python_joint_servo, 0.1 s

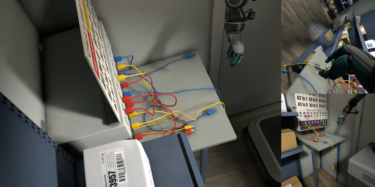R joints 67 24 43 102 26 64 -129, 447 -102 1020, 25 -2 -97, 8 100 0, 14, tips 13 20 105, 13 58 105, 6 36 62. Torso joints 578. Base. Camera 772 486 1883, 2 -55 -84, -96 22 -17
arm.servo_j([1.166, 0.419, 0.750, 1.784, 0.452, 1.122, -2.248])
arm.gripper.move(0.014)
arm.move_thumb(0.013, 0.020, 0.105)
arm.move_index(0.013, 0.058, 0.105)
arm.move_middle(0.006, 0.036, 0.062)
torso.move(0.578)
base.move(0.000, 0.000, 0.000)

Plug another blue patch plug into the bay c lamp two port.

arm.servo_j([1.222, 0.384, 0.772, 1.929, 0.528, 0.953, -2.366])
arm.move_thumb(0.012, 0.019, 0.104)
